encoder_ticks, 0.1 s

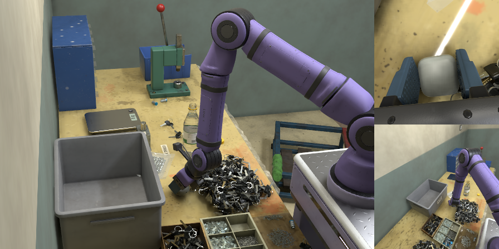R joints 43 61 10 120 -156 39 -13, 678 -419 27, 35 -46 -82, -79 -62 1, 47. Camera 1005 962 1060, -21 -85 -49, -97 23 3
2539,2739,2156,3419,275,2489,1896,47

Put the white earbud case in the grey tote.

2539,2737,2156,3420,277,2487,1895,37
